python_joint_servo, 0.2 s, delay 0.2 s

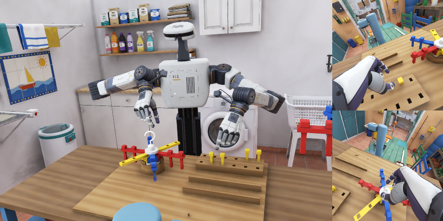R joints 89 39 -74 105 59 -82 88, 609 -98 220, 8 33 -94, 96 -28 -1, 17, tips 15 24 125, 15 70 126, 6 43 73, -10 41 64, -22 39 58. L joints 62 42 -50 91 70 -67 30, 643 160 131, -7 -34 -94, -96 26 -3, 18, tips 15 -24 125, 15 -70 126, 6 -44 71, -10 -40 64, -21 -39 59. Torso joints 718. Base. Camera 1635 104 570, -95 -14 -28, -12 99 -8
right.servo_j([1.551, 0.678, -1.298, 1.834, 1.033, -1.427, 1.529])
right.gripper.move(0.017)
right.move_thumb(0.015, 0.024, 0.125)
right.move_index(0.015, 0.070, 0.126)
right.move_middle(0.006, 0.043, 0.073)
right.move_ring(-0.010, 0.041, 0.064)
right.move_little(-0.022, 0.039, 0.058)
left.servo_j([1.086, 0.731, -0.878, 1.587, 1.215, -1.161, 0.516])
left.gripper.move(0.018)
left.move_thumb(0.015, -0.024, 0.125)
left.move_index(0.015, -0.070, 0.126)
left.move_middle(0.006, -0.044, 0.071)
left.move_ring(-0.010, -0.040, 0.064)
left.move_little(-0.021, -0.039, 0.059)
torso.move(0.718)
base.move(0.000, 0.000, 0.000)

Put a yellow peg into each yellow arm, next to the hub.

right.servo_j([1.574, 0.345, -1.346, 1.630, 0.949, -1.468, 1.640])
right.move_thumb(0.016, 0.024, 0.124)
right.move_index(0.015, 0.069, 0.126)
right.move_ring(-0.010, 0.040, 0.065)
right.move_little(-0.021, 0.039, 0.059)
left.servo_j([1.008, 0.946, -0.772, 1.542, 1.432, -1.164, 0.255])
left.move_middle(0.006, -0.043, 0.073)
left.move_ring(-0.010, -0.040, 0.066)
left.move_little(-0.021, -0.039, 0.060)
torso.move(0.719)
